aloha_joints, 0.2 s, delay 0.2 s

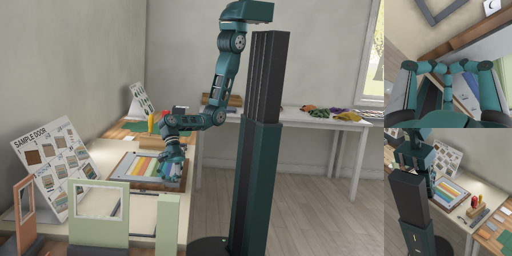R joints -20 6 89 39 -87 101, 377 185 831, 0 0 -100, 17 -99 0, 6, tips 0 -11 134, 10 6 134, -10 6 133. Torso joints 778. Base. Camera 731 1417 1379, -32 -92 -24, -95 31 7
[-0.355, 0.096, 1.551, 0.689, -1.512, 1.761, 0.04, 0.000, -0.011, 0.134, 0.010, 0.006, 0.134, -0.010, 0.006, 0.133, 0.778, 0.000, 0.000, 0.000]

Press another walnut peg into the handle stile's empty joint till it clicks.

[-0.354, 0.101, 1.521, 0.689, -1.496, 1.746, 0.00, 0.000, 0.004, 0.123, -0.010, -0.005, 0.117, 0.009, -0.005, 0.117, 0.777, 0.000, 0.000, 0.000]
